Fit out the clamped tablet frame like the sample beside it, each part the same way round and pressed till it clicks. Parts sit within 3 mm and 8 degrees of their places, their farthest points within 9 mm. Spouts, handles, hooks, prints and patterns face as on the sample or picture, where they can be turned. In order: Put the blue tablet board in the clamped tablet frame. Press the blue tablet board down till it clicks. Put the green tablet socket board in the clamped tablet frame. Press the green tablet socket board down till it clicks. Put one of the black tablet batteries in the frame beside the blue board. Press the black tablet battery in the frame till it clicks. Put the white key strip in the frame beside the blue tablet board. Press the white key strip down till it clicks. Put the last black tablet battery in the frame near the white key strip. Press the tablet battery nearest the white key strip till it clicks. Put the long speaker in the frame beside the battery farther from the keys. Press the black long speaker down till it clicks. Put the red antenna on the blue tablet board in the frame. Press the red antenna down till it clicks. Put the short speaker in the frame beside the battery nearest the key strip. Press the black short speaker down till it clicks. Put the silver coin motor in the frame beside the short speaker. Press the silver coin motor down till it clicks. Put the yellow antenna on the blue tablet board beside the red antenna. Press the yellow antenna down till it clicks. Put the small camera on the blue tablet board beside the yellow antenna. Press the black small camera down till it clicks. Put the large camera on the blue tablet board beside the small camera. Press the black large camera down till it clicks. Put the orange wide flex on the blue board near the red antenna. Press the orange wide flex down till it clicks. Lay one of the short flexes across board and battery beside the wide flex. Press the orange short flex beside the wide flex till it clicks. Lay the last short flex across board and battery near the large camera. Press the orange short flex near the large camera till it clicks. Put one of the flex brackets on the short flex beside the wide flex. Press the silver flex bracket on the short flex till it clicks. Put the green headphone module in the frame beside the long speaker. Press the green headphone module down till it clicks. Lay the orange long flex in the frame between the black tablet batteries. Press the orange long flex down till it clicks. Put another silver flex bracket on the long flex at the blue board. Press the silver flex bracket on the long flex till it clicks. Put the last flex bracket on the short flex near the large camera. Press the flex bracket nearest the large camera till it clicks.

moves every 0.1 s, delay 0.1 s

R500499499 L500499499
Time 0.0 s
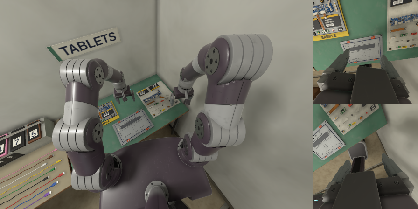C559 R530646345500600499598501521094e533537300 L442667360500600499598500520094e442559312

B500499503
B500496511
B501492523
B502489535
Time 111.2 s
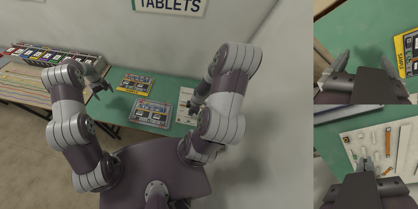C559 R548668339501600499524501597010e542548313 L404663370500600500575500566094e422566315

R439499522
R438500522
R438500522
R439500522
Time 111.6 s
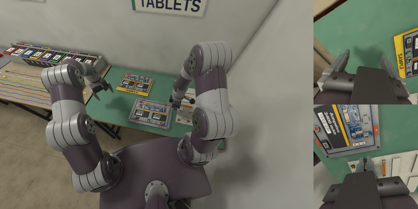C559 R523668348501600498524501597010e528550317 L404663370500600500575500566094e422566315

R441501521
R449503518501501501500
R458505515
R471507510
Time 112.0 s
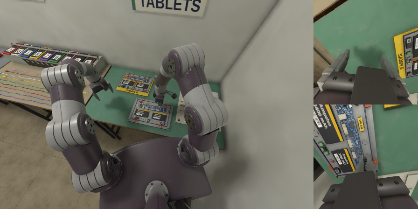C559 R500669357501600499524501597010e514555321 L404663370500600500575500566094e423566314

R483508506
R493508502
R498506500
hold
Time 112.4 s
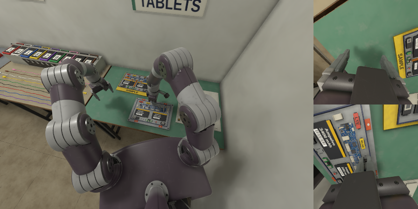C559 R491672360501600499525501597010e509559324 L404663370500600500575500566094e423566314

hold
hold
R501503499500500501500
R502506499
R502506499
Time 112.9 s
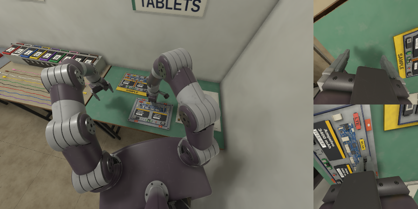C559 R491673360500600499524501597010e509560325 L404663370500600500575500566094e423566315

R501504499500500500510
R500502499500500500505
hold
hold
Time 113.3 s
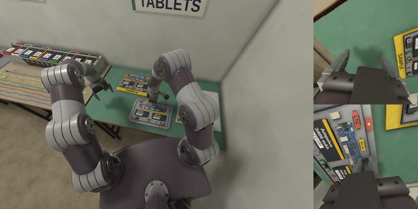C559 R491675360500600499524501597018e509561325 L404663370500600500575500566094e423566315

R501499499
R501496499
R500494500
R500494500
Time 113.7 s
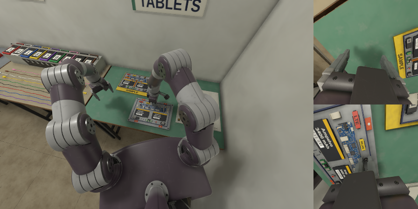C559 R491674360500600499524501597015e509561325 L404663370500600500575500566094e423566314

hold
hold
R500499500500500500485
hold
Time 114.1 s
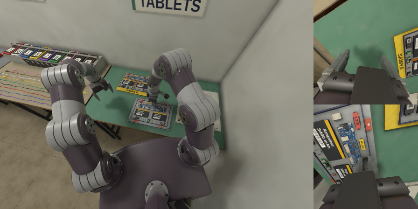C559 R491673360500600499524501597015e509560325 L404663370500600500575500566094e423566315

hold
hold
R501500499
R501503498
R502507497
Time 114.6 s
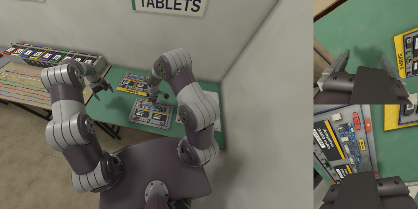C559 R491674361500600499524501597000e509560325 L404663370500600500575500566094e423566315

R502510497
R503512496
R503513496
hold
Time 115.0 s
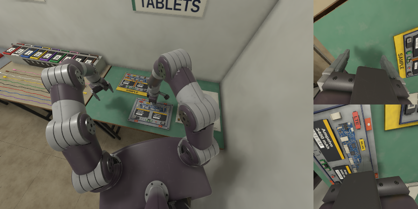C558 R491675361499600500524500597000e509561326 L404663370500600500575500566094e423566316

hold
hold
R502508497
R501503498
R501498499
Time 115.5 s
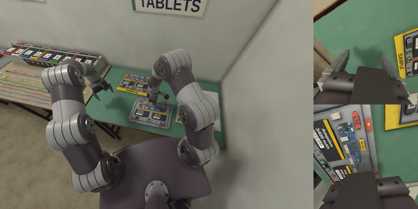C558 R491674361499600500524500597000e509561326 L404663370500600500575500566094e423566315

R502492498500501500531
R506487495501505500500
R512486490500513500500
R524489483500525500500
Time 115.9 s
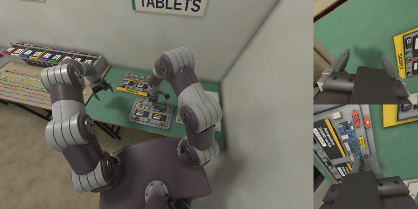C559 R493671359500600500530500595031e510559323 L404663370500600500575500566094e423566314

R535492476500536500500
R543494470500545500500
R546496467499549500500
R548499466499551500500
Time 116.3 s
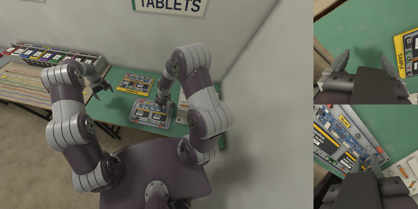C559 R507668349499600500576501566031e518552317 L404663370500600500575500566094e423566314

R548500466499551499500
R545501468499548499500
R540503471499543499500
R530504478500532499500
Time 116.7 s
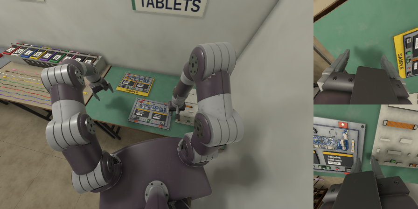C559 R526669335499600499600501500031e529547311 L404663370500600500575500566094e422566315

R518505486500520499500
R509506493
R503505497499503500500
R501503499
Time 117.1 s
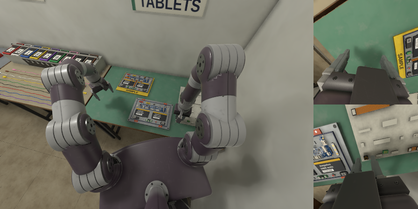C559 R533671330500600499597500475031e534547311 L404663370500600500575500566094e422566315

hold
hold
hold
R500505500501499499500
R500510501501498499500
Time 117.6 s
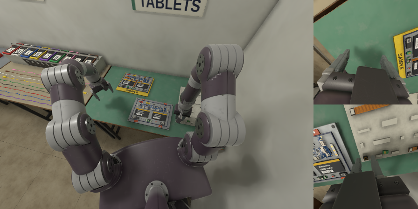C559 R533672330499600499597500474031e534548312 L404663370500600500575500566094e422566315

R500510501
R500506500
R500503499
R500502499
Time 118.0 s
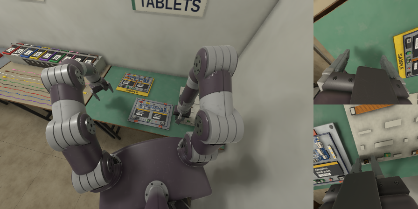C559 R533676331501600499597499476031e533551315 L404663370500600500575500566094e422566315

R500501499
hold
hold
R500499499500500500479
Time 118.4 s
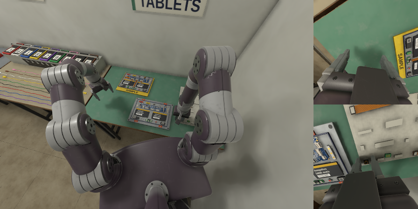C559 R533676331501600500597499476031e533552316 L404663370500600500575500566094e422566315

hold
hold
R500500499500500500494
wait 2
R501497499
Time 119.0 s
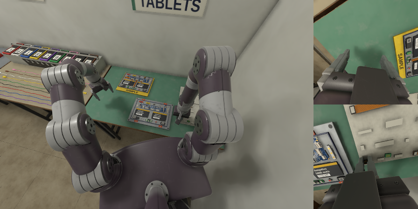C559 R533676331501600499597499476014e533552316 L404663370500600500575500566094e422566315

R501493499
R497489502
R492486507
R483485516
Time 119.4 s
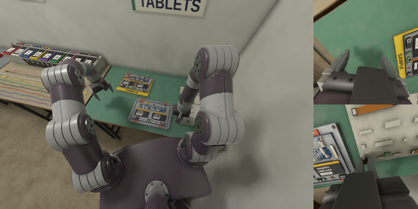C559 R532673331501600499597499476014e533550314 L404663370500600500575500566094e422566315

R472487526
R464491532
R460496535
R460500535
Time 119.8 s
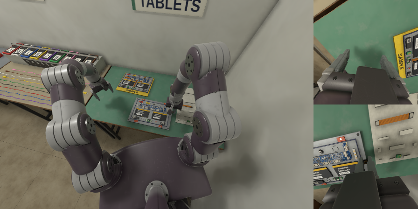C559 R520668343501600499597498476014e527548314 L404663370500600500575500566094e422566315

R462503534
R468506529
R477508520
R487508511
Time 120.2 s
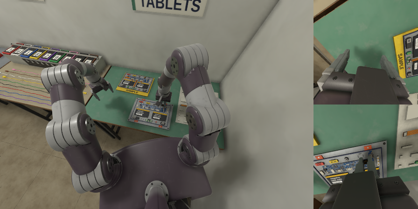C559 R506670356501600499597499476014e518554321 L404663370500600500575500566094e423566314

R495507504
R500505500
R501502499
hold
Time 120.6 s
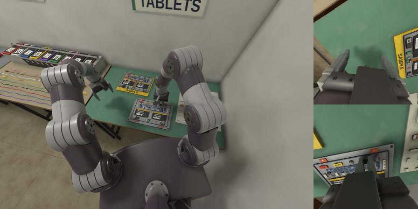C559 R503673358501600499597499476014e516557324 L404663370500600500575500566094e423566314

hold
R501503499500500501500
R501506499
R500506499
R500503499500500500510
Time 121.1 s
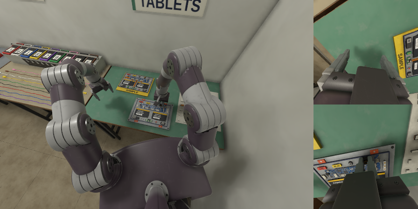C559 R503675358500600499597500476014e516558325 L404663370500600500575500566094e423566315

R500501499500500500505
hold
R500496500
R500492499
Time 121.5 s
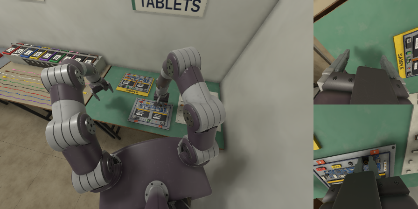C559 R503675358500600499597500476019e516559325 L404663370500600500575500566094e423566315

R500493498
R500496496
hold
R500499498
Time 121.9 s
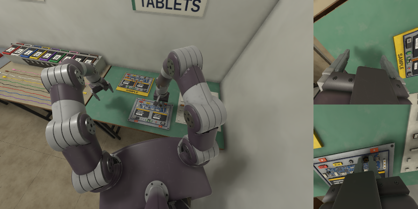C559 R503673358500600499597500476019e516557324 L404663370500600500575500566094e423566315

R500500499500500500481
hold
hold
hold
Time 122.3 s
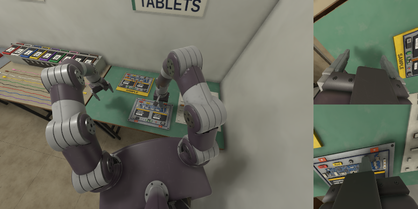C559 R503673358500600499597500476000e516557324 L404663370500600500575500566094e423566315

hold
R501503499
R501507498
R502509497
R502511496
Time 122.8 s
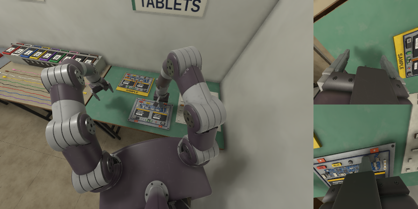C559 R503674358500600499597500476000e516558324 L404663370500600500575500566094e423566315

hold
R502512496
hold
hold
R502507497
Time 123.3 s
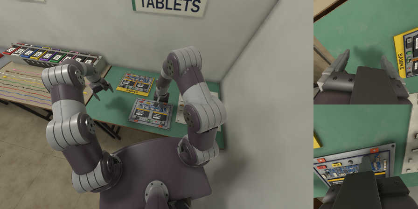C558 R503674358499600500597501476000e516558325 L404663370500600500575500566094e423566316

R501502498
R501497498
R501492499500500500532
R505488499500499500500
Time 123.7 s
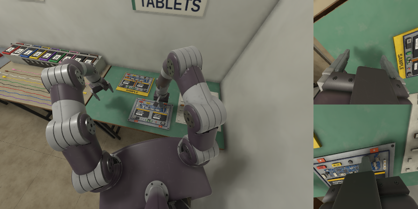C559 R503674357500600499597500476000e516558324 L404663370500600500575500566094e423566314

R510487498500497500500
R520489497500494500500
R530492496500491500500
R542495495500488500500
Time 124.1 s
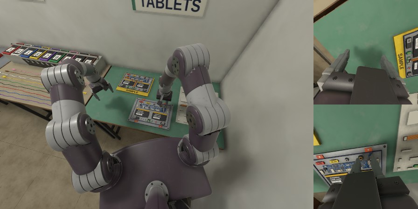C559 R509669357499600499598500482032e519554322 L404663370500600500575500566094e423566315

R551497493500486500500
R557498492500484499500
R559499492500483499500
R560500492500482499500
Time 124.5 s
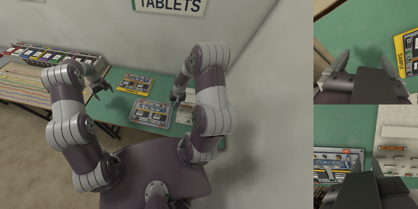C559 R530668354499600499600501503032e531551320 L404663370500600500575500566094e422566315

R560500492500482499500
R560499492500483499500
R561499492500483498500
R559500492500483498500
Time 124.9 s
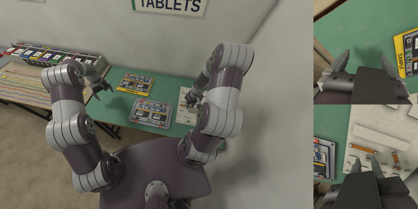C559 R555668351498600499596502529032e545551318 L404663370500600500575500566094e422566315

R554501492500484499500
R546503493500486499500
R537506494500489498500
R525508496500493498500
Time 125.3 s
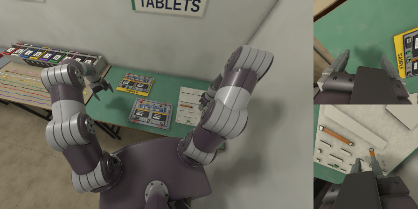C559 R576669348498600499587502549032e557553317 L404663370500600500575500566094e422566315

R515509498500496499500
R508508499
R503506499
hold
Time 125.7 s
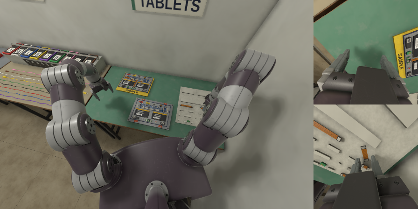C559 R582673348499600499585501553032e563556318 L404663370500600500575500566094e422566315

hold
hold
hold
R499499499
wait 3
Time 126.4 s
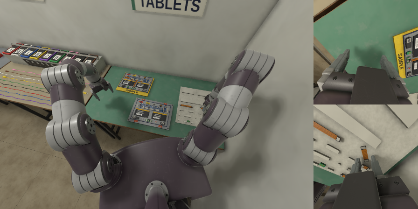C559 R581673348499600499585501553032e563557318 L404663370500600500575500566094e422566315

R499506499500499500500
R498513498
R499512499
R500506499
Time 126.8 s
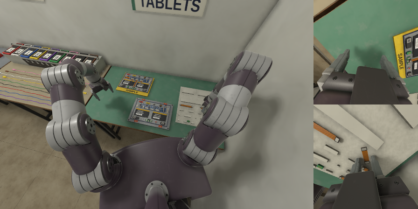C559 R581677347499600499584501554032e563559320 L404663370500600500575500566094e422566315

R500502499
hold
hold
R499500499500500500478
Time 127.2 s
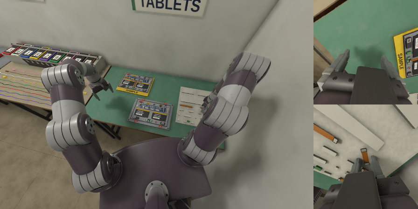C559 R581678348499600500584501554032e564560321 L404663370500600500575500566094e422566315

hold
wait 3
R500500499500500500493
hold
hold
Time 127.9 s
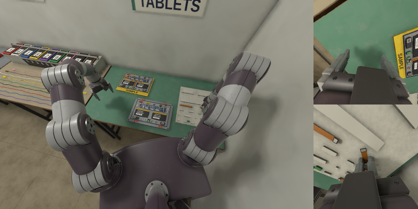C559 R581678348499600500584501554015e564560321 L404663370500600500575500566094e422566315

R500492499
R499484499
R496481499
R492482499500498500500
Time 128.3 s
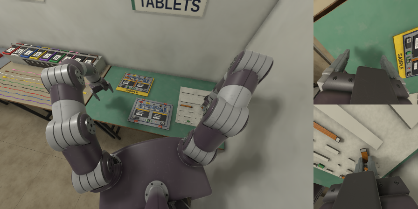C559 R581674348499600500584501554015e563558319 L404663370500600500575500566094e422566315

R484485500500496500500
R476488501500495500500
R466493502500494500500
R458496502500492501500
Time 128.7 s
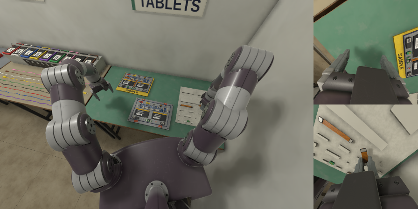C559 R573669348500600500581500559015e557553316 L404663370500600500575500566094e422566315

R449498503500490501500
R442499503500489501500
R437499503500488501500
R435499503501488501500
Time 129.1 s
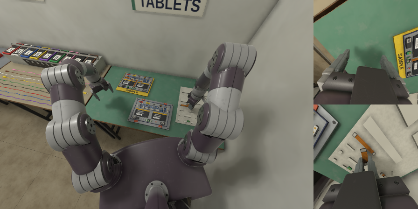C559 R551668350501600499572500570015e546551317 L404663370500600500575500566094e422566315

R435499503500488501500
R436500502500488502500
R435500503500488502500
R435500503500488502500
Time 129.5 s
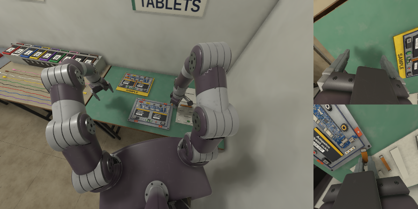C559 R525668351501600499558500581015e530550318 L404663370500600500575500566094e423566315

R435499504500487502500
R435500504500487501500
R437500503500488501500
R439500503500489502500
